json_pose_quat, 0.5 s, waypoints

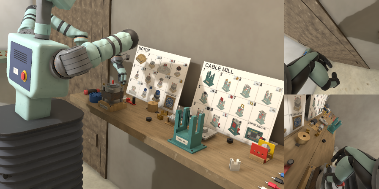R 454 -23 132, 0 0 -100, -32 -95 0, 9, tips 14 24 91, 15 55 92, 6 37 62. L 482 403 153, 0 0 -100, -55 -83 0, 9, tips 15 -24 91, 14 -55 92, 5 -36 62. Base. Camera -532 -1280 612, 64 70 -32, 75 -66 6
{"right": {"position": [0.454, -0.023, 0.132], "rotation": [0.002, -0.987, 0.162, 0.000], "gripper": 0.009, "thumb": [0.014, 0.024, 0.091], "index": [0.015, 0.055, 0.092], "middle": [0.006, 0.037, 0.062]}, "left": {"position": [0.482, 0.403, 0.153], "rotation": [0.001, 0.957, -0.289, -0.001], "gripper": 0.009, "thumb": [0.015, -0.024, 0.091], "index": [0.014, -0.055, 0.092], "middle": [0.005, -0.036, 0.062]}, "base": [0.000, 0.000, 0.000]}

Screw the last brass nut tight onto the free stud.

{"right": {"position": [0.456, -0.026, 0.129], "rotation": [-0.001, -0.911, -0.412, 0.000], "gripper": 0.010}}
